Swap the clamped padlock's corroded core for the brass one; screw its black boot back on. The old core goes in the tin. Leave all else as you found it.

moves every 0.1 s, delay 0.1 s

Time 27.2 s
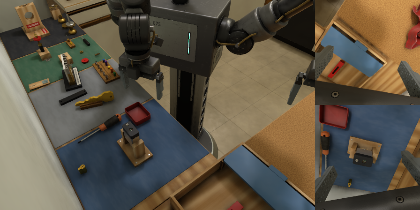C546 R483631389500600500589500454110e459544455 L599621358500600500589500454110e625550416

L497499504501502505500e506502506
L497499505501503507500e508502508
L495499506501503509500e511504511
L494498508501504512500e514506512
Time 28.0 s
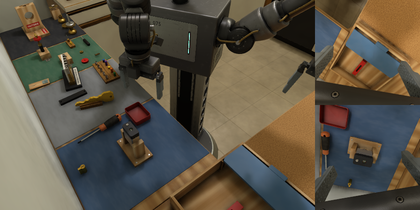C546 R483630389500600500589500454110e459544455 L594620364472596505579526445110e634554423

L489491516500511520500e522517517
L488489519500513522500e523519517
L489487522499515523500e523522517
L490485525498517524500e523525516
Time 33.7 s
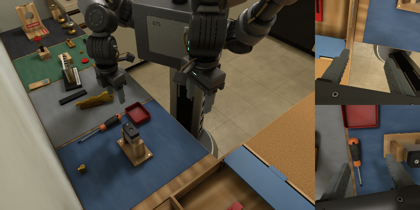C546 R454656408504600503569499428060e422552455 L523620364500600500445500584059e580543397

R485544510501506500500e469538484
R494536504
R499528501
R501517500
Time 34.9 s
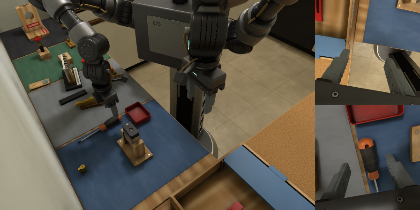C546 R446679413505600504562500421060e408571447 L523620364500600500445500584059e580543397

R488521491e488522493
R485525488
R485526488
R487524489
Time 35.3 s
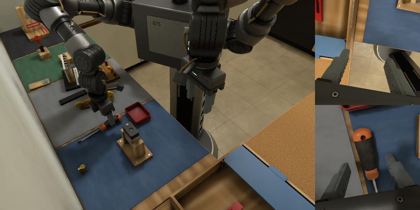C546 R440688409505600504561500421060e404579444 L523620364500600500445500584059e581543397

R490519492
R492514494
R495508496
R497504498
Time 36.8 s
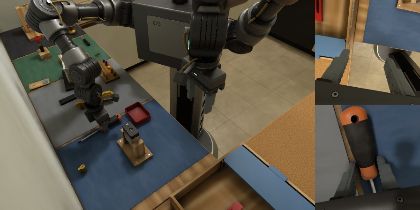C546 R436696406505600504561500421027e402587441 L523620364500600500445500584059e580543397

hold
hold
R501495501
R502486502
R504471502500503500500
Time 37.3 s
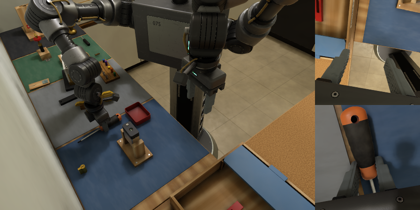C546 R436694406505600504561500421026e402587441 L523620364500600500445500584059e580543397

R507455502500508500500
R511447499501518497500
R515447496504530492500
R517453492506536485500
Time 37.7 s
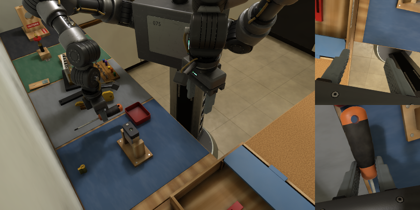C546 R440676406508600503546499411026e402576447 L523620364500600500445500584059e580543397

R518460489506536477500e472505524
R517465488504534472500 L494500503
R517468488501532470500 L485500510e493503495
R517469486497531469500 L475500518e486504493
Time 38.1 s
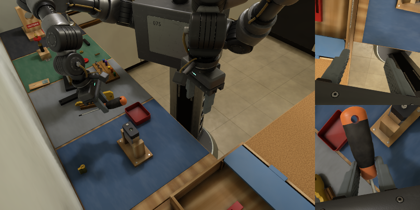C546 R447660401541591498496499400026e392577457 L522620365500600500445499584059e580543397

R517470485493530469500 L466500525
R517470483489529470500 L461501528
R517470482486529470500 L459501529
R518469480483528471500 L459501530
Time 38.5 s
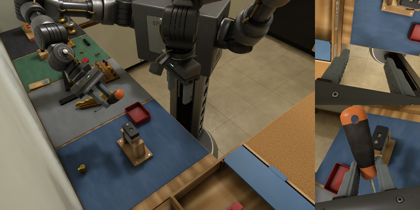C546 R454647394568565465455499411026e375593472 L508620375500600500445500584059e572544396

R518469480480527473500 L459501529
R520469480479526476500e493538501 L461501528
R521470480478524478500e502538485 L464501526500500500500
R520473482480518482500e506539477 L470500522
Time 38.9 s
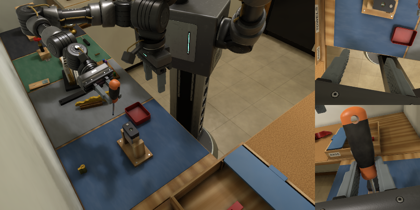C546 R461634386564525427425499434026e369610478 L491621388500600500445500584059e558544398

R517479486485511488500e510536475 L478500516
R513485491490505493500e508524483 L486500510
R508494496e505513490 L494501504
hold
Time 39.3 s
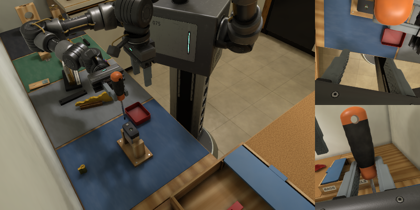C546 R467626381555501416416500445026e372622469 L483621394501600500445500584059e549544401

hold
hold
L491500494
L482500487
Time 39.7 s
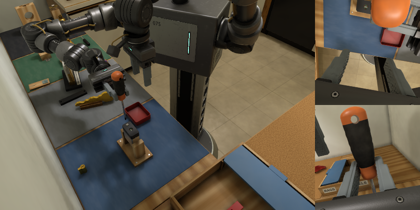C546 R468626381555500416416500445026e372623469 L483621394500600500445500584059e548544401

L473500480
L469500478
L472500481
L479500486
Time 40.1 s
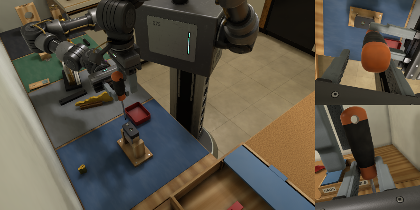C546 R467626381555500416416500445026e372623469 L471621386500600500445500584059e537547404

L488500491
L495500495
L498500498
hold
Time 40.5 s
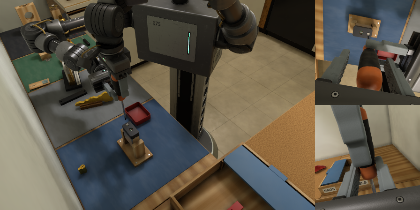C546 R467626381555500416416500445026e372623469 L467621383500600500445500584059e530550406

L500500500
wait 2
L501500500500500500460
L500500500500500500460
L500500500500500500460
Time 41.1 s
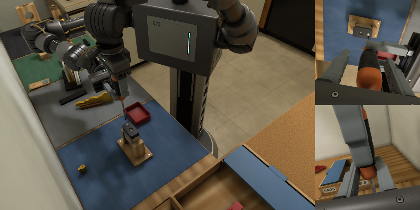C546 R468626381555500416416500445026e372623469 L466621382500600500445500584059e530550406

L500500501500500500460
L500500500500500500463
L501499499
hold
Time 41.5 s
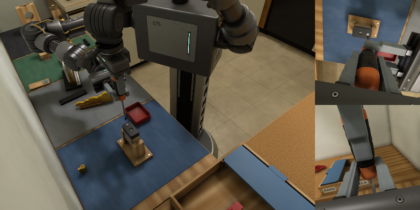C546 R468626381555501416416500445026e372623469 L466621383500600500446500584029e530550406

hold
R499500501500500499533
hold
hold
hold
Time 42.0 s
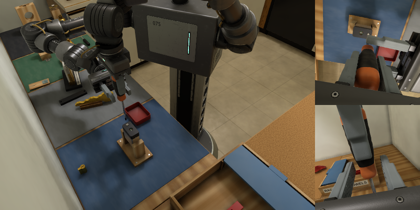C546 R467626381555500416416500445050e372623469 L466621382500600500445500584029e529550406

hold
hold
R498500504
R493500511
R487501519502500502500 L500501500500508500500
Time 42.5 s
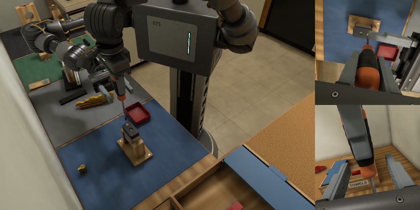C546 R467626381555500416416500445059e372624469 L466621382500600500445500584029e530550406

R483503526505500504500 L500502501500522500500
R484510525509500506500 L500502501500537500500
R490521517512500508500 L500502501500547500500
R496526507512500509500 L501503500500552500500
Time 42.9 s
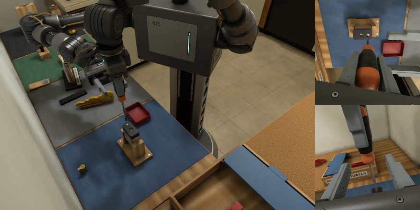C546 R461628390555508417416500445059e367619480 L466622382500600500472500596029e530549407

R499524500510500507500e503484495 L501503499500553501500
R501517498506500504500e503490494 L500503499500553501500e503496504
R501510499503500502500 L500502500500553500500e500499501
R500505500 L499502501500553500500e499501499
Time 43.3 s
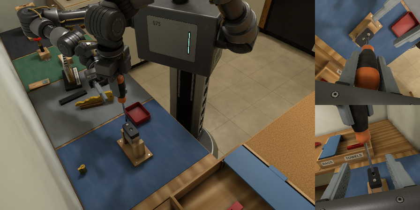C546 R460638392553525419416500445059e368613480 L466623382500600500546500589029e531546410

R500501500 L499502501500554500500e499501498
L500503501500551500500e500502499
L500503500500544500500
L501502500500533500500
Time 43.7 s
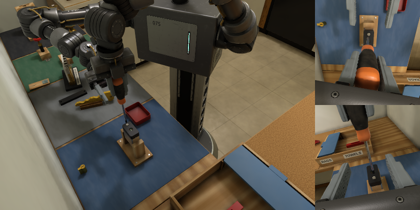C546 R460639392553526419416500445059e368613480 L466624383500600500594500533029e531547410

L500501501500520500500
L500500501500509500500
L500500500
hold
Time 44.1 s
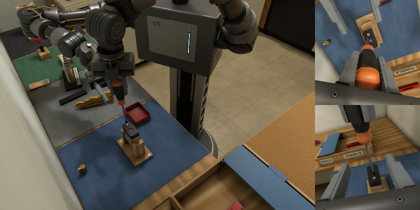C546 R460639392553526419416500445059e368613480 L466625383500600500600500501029e531546411

L500500500500500500500
hold
hold
hold
L500503502
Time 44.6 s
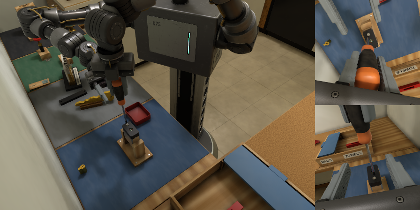C546 R460639392553526419416500445059e368613480 L466625383500600500600500500029e531546411

L500506504e501502495
L500508503
L500509502500496500500
L500506500500476500500
